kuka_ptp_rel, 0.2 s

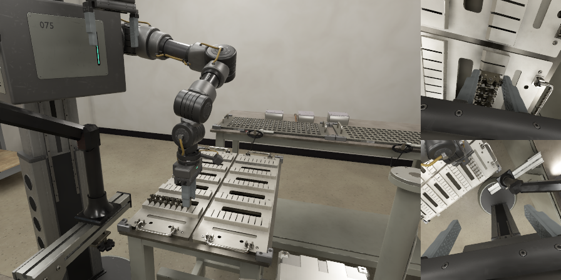R joints 138 1 -87 114 -68 44 -147, 316 19 501, 0 0 -100, 0 -100 0, 110. L joints 80 14 -113 92 -65 -10 9, 478 120 56, 0 0 -100, 36 -93 0, 39. Torso joints 826. Base. Camera 964 -421 479, -57 76 -31, 79 61 2

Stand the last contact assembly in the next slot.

R: PTP_REL {A1 0.01, A2 0.01, A3 0.04, A4 0.04, A5 0.01, A6 0.00, A7 0.06}
L: PTP_REL {A1 -0.17, A2 -0.04, A3 -0.02, A4 0.32, A5 -0.01, A6 -0.31, A7 0.32}
L: GRIP(0.0)
